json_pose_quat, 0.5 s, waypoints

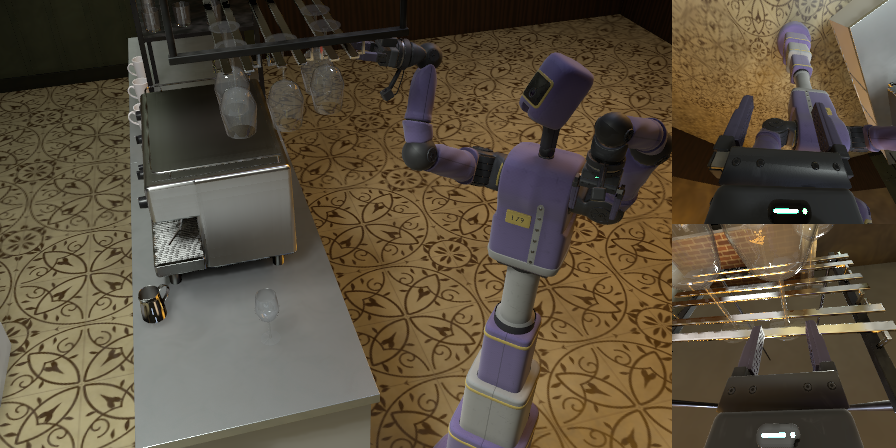R 234 -414 1071, 66 -72 21, 74 67 0, 48. L 289 161 874, -1 0 -100, 0 -100 0, 68. Camera 1455 275 1666, -67 -41 -61, -51 86 -2
{"right": {"position": [0.234, -0.414, 1.071], "rotation": [0.710, 0.254, 0.577, -0.315], "gripper": 0.048}, "left": {"position": [0.289, 0.161, 0.874], "rotation": [0.000, 1.000, 0.000, -0.005], "gripper": 0.068}}

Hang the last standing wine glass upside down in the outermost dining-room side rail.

{"right": {"position": [0.232, -0.413, 1.071]}, "left": {"position": [0.290, 0.161, 0.874]}}
